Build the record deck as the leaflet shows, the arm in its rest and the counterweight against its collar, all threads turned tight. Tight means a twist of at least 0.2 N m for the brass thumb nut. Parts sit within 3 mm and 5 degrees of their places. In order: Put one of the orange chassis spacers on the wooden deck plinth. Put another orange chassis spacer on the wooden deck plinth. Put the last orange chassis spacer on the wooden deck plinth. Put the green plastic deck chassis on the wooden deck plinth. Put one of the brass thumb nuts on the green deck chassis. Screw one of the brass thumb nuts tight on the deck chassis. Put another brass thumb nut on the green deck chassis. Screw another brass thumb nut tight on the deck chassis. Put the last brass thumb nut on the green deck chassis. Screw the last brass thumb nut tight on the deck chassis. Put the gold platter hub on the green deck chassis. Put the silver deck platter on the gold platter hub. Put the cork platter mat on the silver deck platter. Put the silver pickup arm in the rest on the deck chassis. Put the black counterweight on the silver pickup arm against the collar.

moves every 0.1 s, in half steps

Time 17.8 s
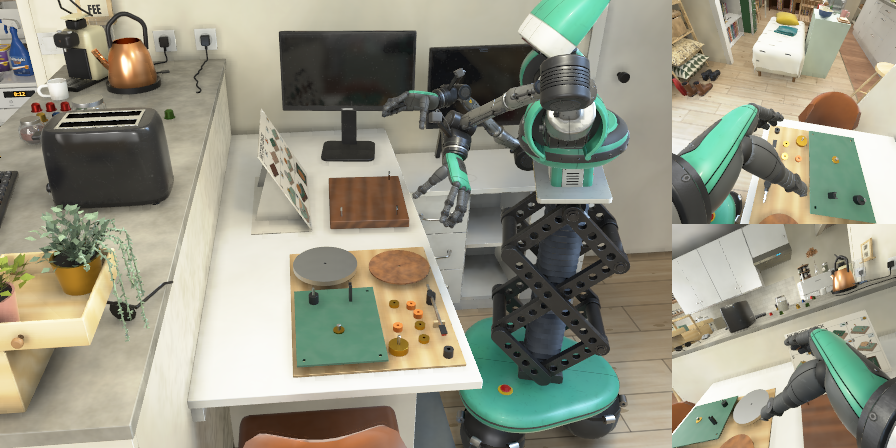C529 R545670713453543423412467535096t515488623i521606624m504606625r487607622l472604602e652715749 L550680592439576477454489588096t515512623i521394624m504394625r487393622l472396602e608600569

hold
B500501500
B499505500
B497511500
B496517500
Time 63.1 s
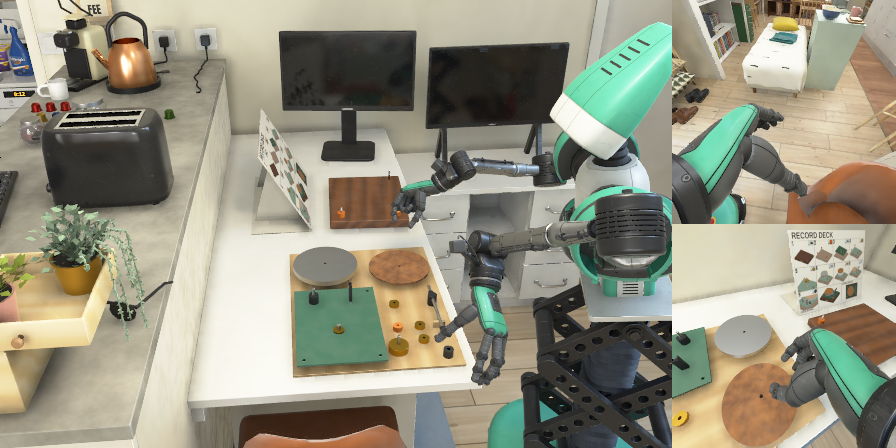C529 R540721646463585462426499568023t515520624i516573625m506544574r490540566l478539560e650703688 L550704488444579476454494588096t515512623i521394624m504394625r487393622l472396602e603621464

R495500397497510502500
R496504394497508502500
R496506394497508502500e442546440
R495510397497510502500e444540436
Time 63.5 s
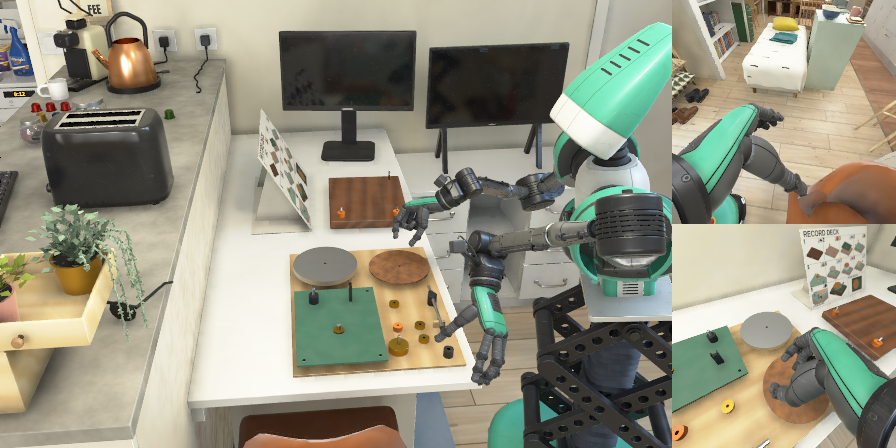C529 R538722624459583463431499573023t515520624i516573625m506544574r490540566l478539560e638715676 L550704488444579476454494588096t515512623i521394624m504394625r487393622l472396602e603622464

R495512397497510502500e447538429
R495516397497508502500e454534425
R495520397497508502500e457530423
R495524397498510504500e463526422
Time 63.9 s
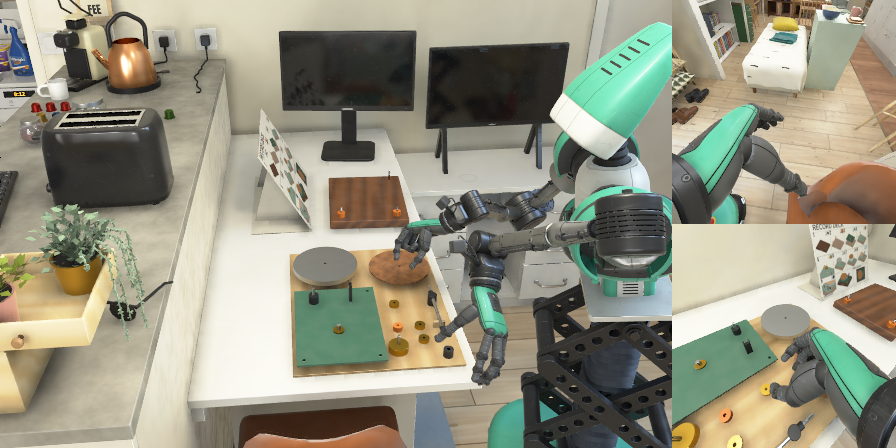C529 R537726602455582464436499577023t515520624i516573625m506544574r490540566l478539560e627722660 L550704488444579476454494588096t515512623i521394624m504394625r487393622l472396602e603621464

R495530400498510504500e469522420
R495536404497510502500e477518425
R495544412495508503500e485514430
R493550424497508502500e492512441
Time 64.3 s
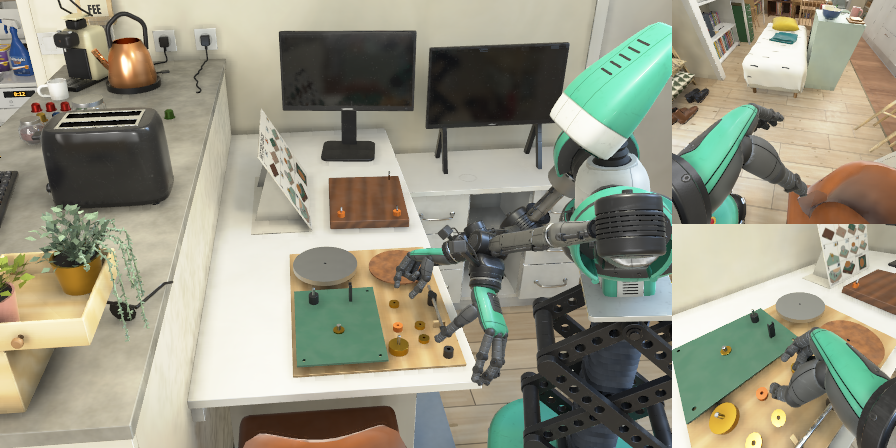C529 R535734583451580465442499581023t515520624i516573625m506544574r490540566l478539560e622726644 L550704488444579476454494588096t515512623i521394624m504394625r487393622l472396602e603621464

R495550439497508502500
R497540462
R499526479498502501500
R500512493
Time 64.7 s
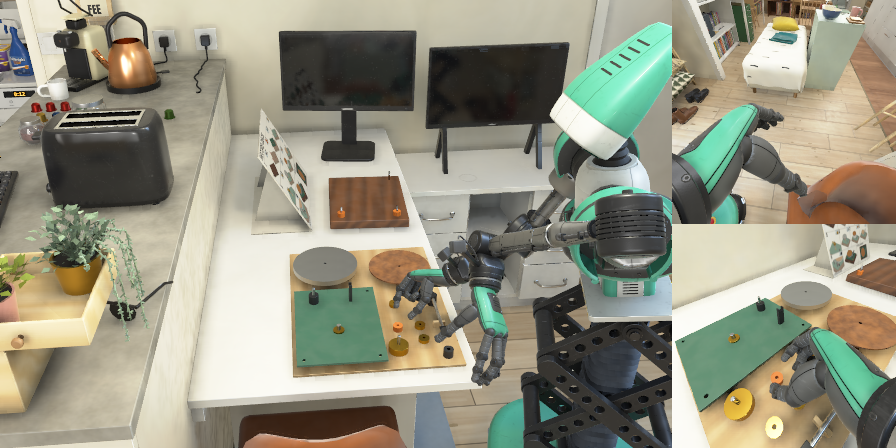C529 R534742575449579466445500583023t515520624i516573625m506544574r490540566l478539560e622727636 L550704488444579476454494588096t515512623i521394624m504394625r487393622l472396602e603622464

hold
hold
hold
R497508502
R492518503
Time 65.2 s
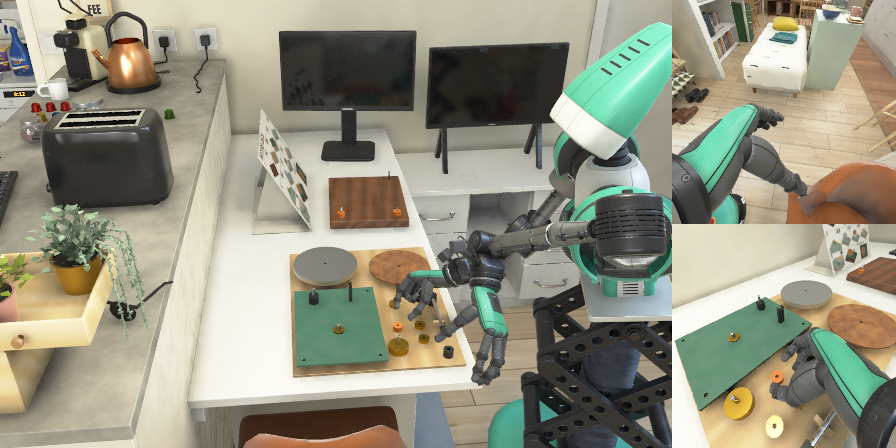C529 R534743575449579466445500583023t515520624i516573625m506544574r490540566l478539560e622728636 L550704488444579476454494588096t515512623i521394624m504394625r487393622l472396602e603621464

R490528504
R489534502
R492532498
R493528497
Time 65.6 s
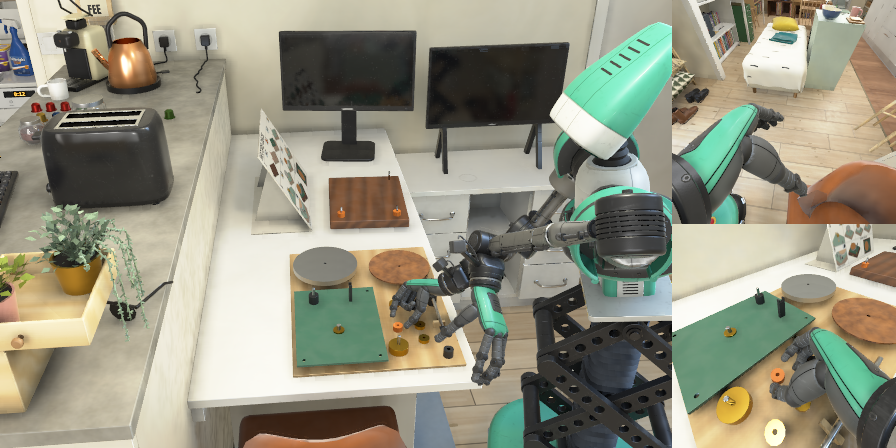C529 R532749576449579466445500583023t515520624i516573625m506544574r490540566l478539560e623728636 L550704488444579476454494588096t515512623i521394624m504394625r487393622l472396602e603622464

R495520496e496498500
R496514498
R497508499
hold
